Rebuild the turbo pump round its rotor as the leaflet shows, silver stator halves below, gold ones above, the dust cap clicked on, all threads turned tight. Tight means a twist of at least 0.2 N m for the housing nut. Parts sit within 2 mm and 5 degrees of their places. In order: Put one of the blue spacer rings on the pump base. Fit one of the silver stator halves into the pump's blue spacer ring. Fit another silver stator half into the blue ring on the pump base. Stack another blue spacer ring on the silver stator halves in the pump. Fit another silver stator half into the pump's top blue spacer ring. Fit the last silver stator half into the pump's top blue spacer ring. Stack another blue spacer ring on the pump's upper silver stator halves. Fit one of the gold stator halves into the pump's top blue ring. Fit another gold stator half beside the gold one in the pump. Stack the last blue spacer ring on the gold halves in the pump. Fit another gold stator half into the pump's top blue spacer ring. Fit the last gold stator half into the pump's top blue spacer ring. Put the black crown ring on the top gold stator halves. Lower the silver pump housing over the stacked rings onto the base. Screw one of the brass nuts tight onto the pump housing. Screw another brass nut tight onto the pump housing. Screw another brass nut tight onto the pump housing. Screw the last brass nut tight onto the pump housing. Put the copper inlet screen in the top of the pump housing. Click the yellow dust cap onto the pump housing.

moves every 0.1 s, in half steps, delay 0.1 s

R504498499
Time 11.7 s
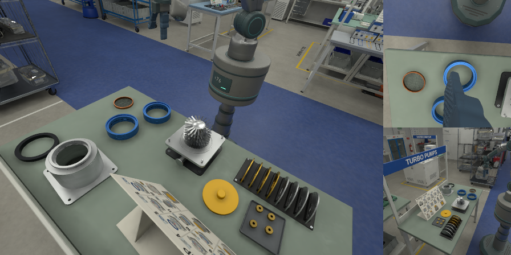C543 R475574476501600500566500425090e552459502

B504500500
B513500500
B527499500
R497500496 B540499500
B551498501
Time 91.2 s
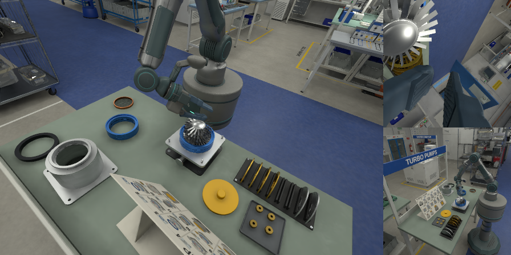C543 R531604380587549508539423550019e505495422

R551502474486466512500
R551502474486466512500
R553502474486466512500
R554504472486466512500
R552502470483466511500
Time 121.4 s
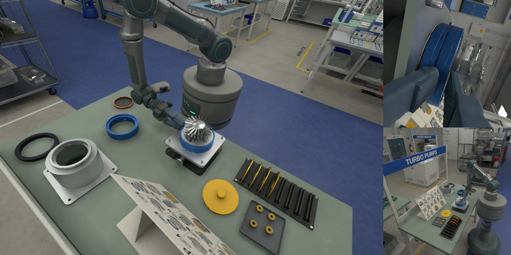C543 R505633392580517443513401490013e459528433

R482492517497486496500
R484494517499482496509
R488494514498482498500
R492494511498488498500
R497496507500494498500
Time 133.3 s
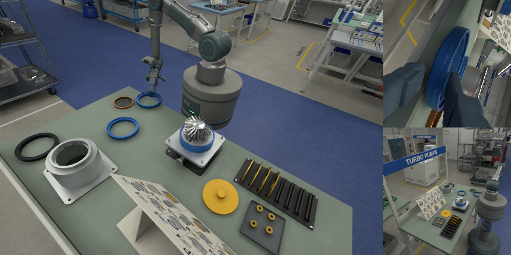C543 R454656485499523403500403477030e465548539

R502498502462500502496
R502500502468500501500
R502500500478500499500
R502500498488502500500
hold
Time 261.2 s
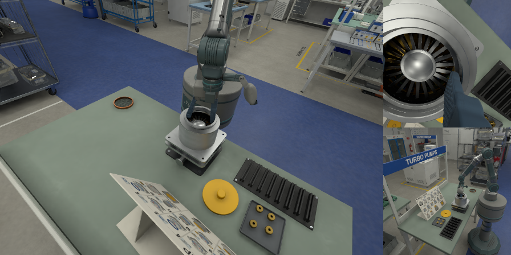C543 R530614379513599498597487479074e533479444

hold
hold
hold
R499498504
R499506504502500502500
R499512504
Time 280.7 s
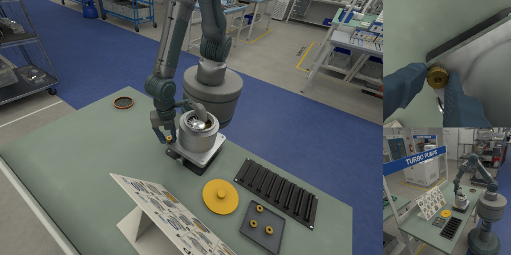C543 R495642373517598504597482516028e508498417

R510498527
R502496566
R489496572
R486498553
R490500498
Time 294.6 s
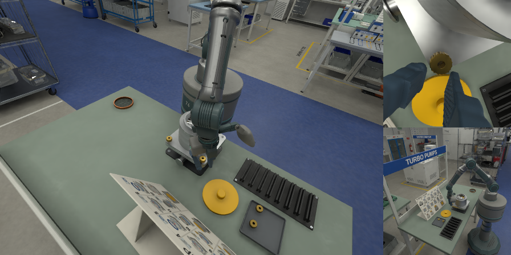C543 R530641349517598505595482524028e528501406

R481498565
R483498535502500500500
R493498483
R504500445
R516500433
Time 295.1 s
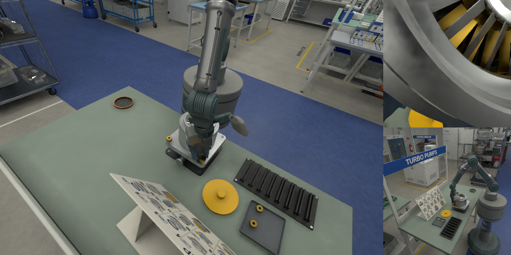C543 R527640357517598505595482524028e526499408

R519498449
R514498496
R505496544
R488496571
R480498572
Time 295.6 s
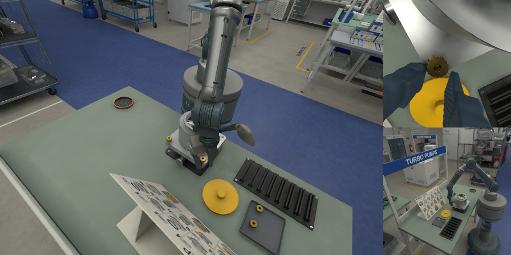C543 R530641350517598505595483525030e528502406

R483498533
R490498487
R503500449
R516498431
R519498451
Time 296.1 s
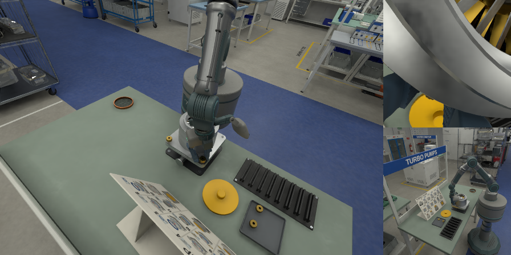C543 R528641354517598505595482525028e527501407

R515498490
R504498540
R490496568
R482498567
R482498541
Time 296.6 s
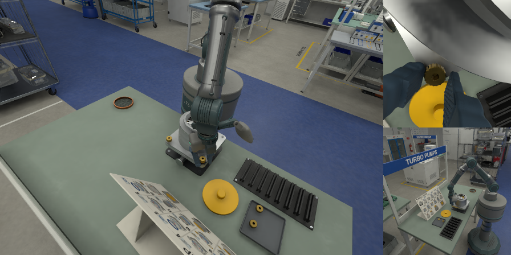C543 R528641355517598505595483525029e527499408

R493498491
R503498449
R514500433
R518500445
R515498490
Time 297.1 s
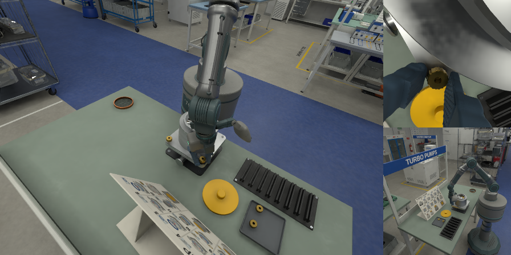C543 R529641350517598506595482524028e527502405

R508496537
R492494568
R481498574
R482498541
R489498496
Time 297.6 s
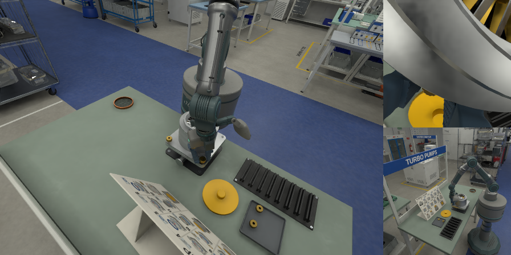C543 R527641358517598505595483525028e527499409

R501500451
R514500431
R518500447
R516498483
R505496536
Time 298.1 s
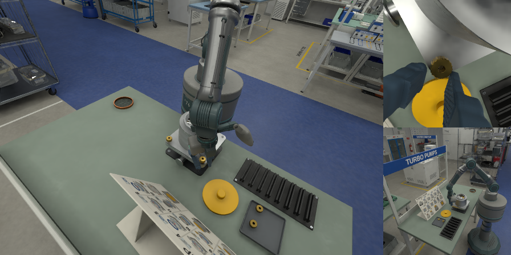C543 R530642347517598506595482524028e528504404

R492496566
R482498569
R483498547
R490498498
R499498454
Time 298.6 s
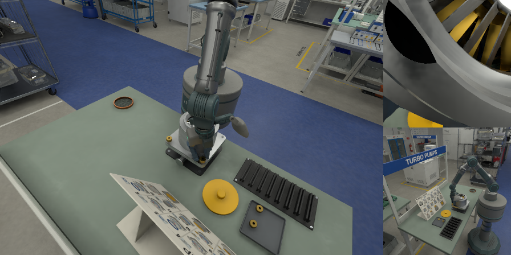C543 R527641358517598505595483524028e526500408

R515500435
R519500440
R516498483
R509498531
R494496566
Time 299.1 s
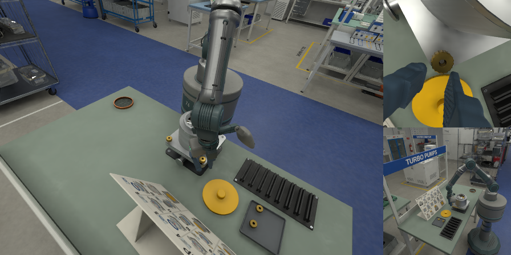C543 R530642347517598506595482524028e528504403

R481498574
R482498545
R488498504
R499498456
R512498433
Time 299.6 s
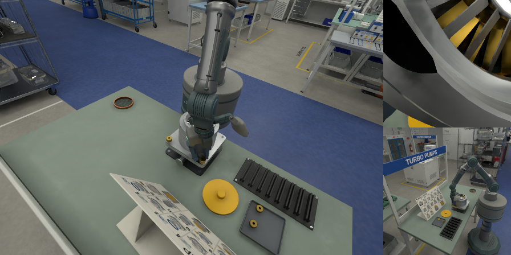C543 R527641357517598505595482525028e527501407

R517498441
R517498477
R508498529
R496496565
R482496571
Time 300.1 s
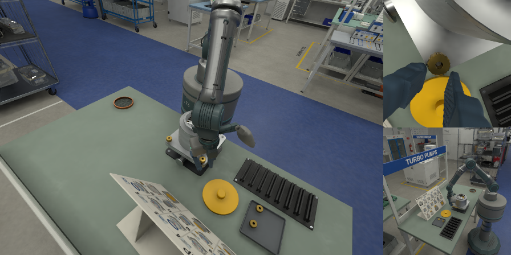C543 R530642349517598505595482524029e528503404

R481496551
R490498499
R497498456
R500498458
R496498476
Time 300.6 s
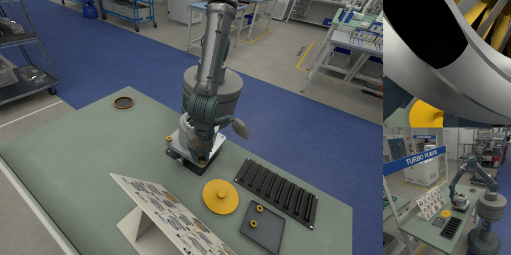C543 R528641353517598506595482524028e527502406

hold
hold
R495498505
R497498507
R508498485
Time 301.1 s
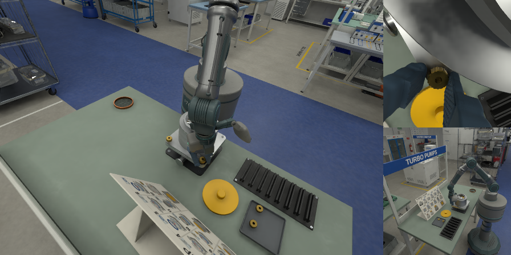C543 R528642352517598505595482524028e527502406

R514498461
R514498486
R506498538
R488494571
R478496570
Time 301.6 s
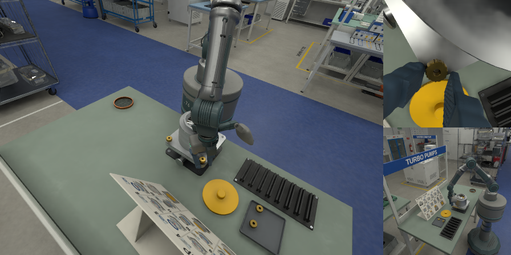C543 R529642351516599504595483525030e528502405

R485498518
R497500464
R501500455
hold
R493498491
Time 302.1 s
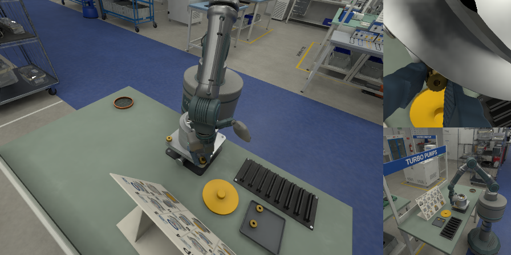C543 R528642352517598506595482524028e527502405

hold
R491496497
R494494503
R497492505
R505492481
R514494459
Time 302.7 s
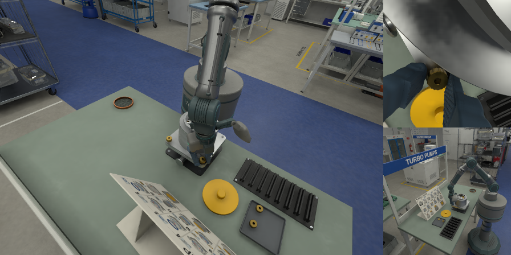C543 R528641352517598506595482524028e527502406

R515496478
R510498525
R493496564
R479496576
R481498547
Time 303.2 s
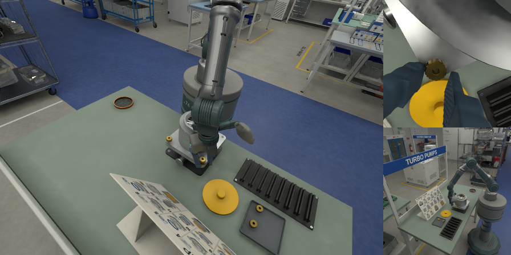C543 R528641354516599504595483525029e527499408

R488498500
R503500451
R516500431
R518500447
R516500485
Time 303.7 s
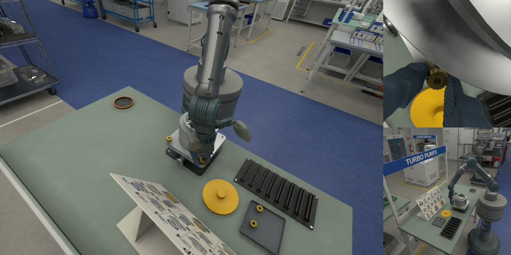C543 R528641351517598506595482524028e527503405

R504498540
R490494570
R480496572
R482498541
R492500487
